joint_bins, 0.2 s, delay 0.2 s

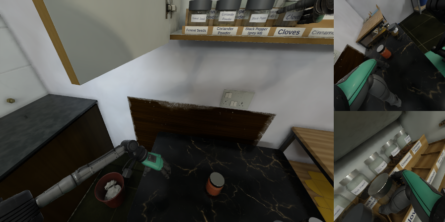R joints 82 45 -31 66 26 -57 101, 703 -467 1490, 93 29 -24, 30 -95 3, 79, tips 15 -1 124, 20 92 125, 3 93 125, -12 91 122, -27 90 109. L joints 34 30 -56 82 78 -62 -64, 411 52 846, 0 0 -100, 6 100 0, 96, tips 15 10 123, 21 -104 125, 4 -104 126, -13 -105 122, -28 -102 104. Torso joints 394. Base. Head 0 36. Camera 94 0 1468, 81 0 -59, 0 -100 0

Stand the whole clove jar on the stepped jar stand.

126 132 130 135 130 125 129 243 128 124 128 128 134 128 128 133 128 128 134 128 128 134 126 132 100 119 109 114 134 138 255 128 128 128 128 128 128 128 128 128 128 128 128 128 128 128 128 128 128 128 128 128
